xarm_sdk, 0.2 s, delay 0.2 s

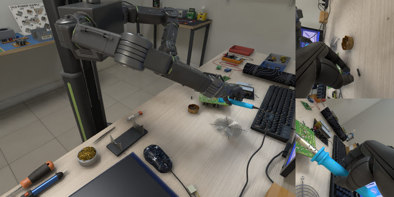R 707 -84 114, 43 18 -89, 46 80 38, 16, tips 13 23 104, 18 51 106, 4 51 106, -10 51 103, -23 47 92. L 479 64 78, 41 22 -89, -46 89 0, 0, tips 13 -29 104, 13 -47 106, 5 -37 56, -8 -35 51, -18 -34 45. Base. Camera 555 -774 553, -25 78 -57, 95 30 -1
right.set_servo_cartesian([707.2, -83.9, 114.5, 156.5, 15.2, 143.4])
right.set_gripper_position(164)
right.move_thumb(12.9, 23.2, 104.3)
right.move_index(17.6, 51.4, 105.9)
right.move_middle(3.5, 51.4, 105.5)
right.move_ring(-10.2, 51.0, 102.7)
right.move_little(-22.8, 47.4, 91.8)
left.set_servo_cartesian([479.3, 64.1, 77.9, 179.7, 27.7, -152.8])
left.set_gripper_position(3)
left.move_thumb(12.6, -29.2, 104.4)
left.move_index(13.4, -47.4, 105.5)
left.move_middle(5.2, -36.9, 56.5)
left.move_ring(-8.5, -34.5, 50.7)
left.move_little(-18.4, -34.0, 45.2)
base.move(0.0, 0.0, 0.0)

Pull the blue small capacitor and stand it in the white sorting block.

right.set_servo_cartesian([706.6, -96.6, 115.1, 156.5, 15.1, 145.4])
right.set_gripper_position(6)
right.move_thumb(12.7, 37.9, 100.2)
right.move_index(17.0, 43.0, 102.5)
right.move_middle(3.3, 47.5, 103.5)
right.move_ring(-10.1, 49.6, 102.4)
right.move_little(-22.7, 47.7, 91.7)
left.set_servo_cartesian([479.0, 63.9, 78.1, 179.7, 27.7, -152.8])
left.set_gripper_position(0)
left.move_thumb(13.6, -36.2, 102.8)
left.move_index(14.1, -41.3, 103.5)
left.move_middle(5.2, -36.8, 56.3)
left.move_ring(-8.5, -34.1, 51.1)
left.move_little(-18.2, -34.1, 45.1)
base.move(3.0, 29.3, -1.6)
